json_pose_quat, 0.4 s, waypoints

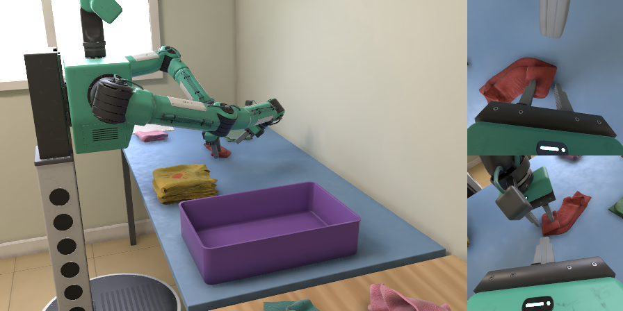R 616 148 83, -61 40 -69, 55 83 0, 0. L 537 200 21, 21 14 -97, -50 -83 -23, 39. Base. Camera -58 -1732 740, 31 89 -34, 94 -33 -2
{"right": {"position": [0.616, 0.148, 0.083], "rotation": [0.380, -0.266, -0.879, -0.112], "gripper": 0.000}, "left": {"position": [0.537, 0.200, 0.021], "rotation": [0.098, -0.954, 0.270, -0.081], "gripper": 0.039}, "base": [0.000, 0.000, 0.000]}

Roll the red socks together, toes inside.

{"right": {"position": [0.616, 0.147, 0.083]}, "left": {"position": [0.538, 0.204, 0.019], "rotation": [0.113, -0.952, 0.271, -0.086], "gripper": 0.028}}
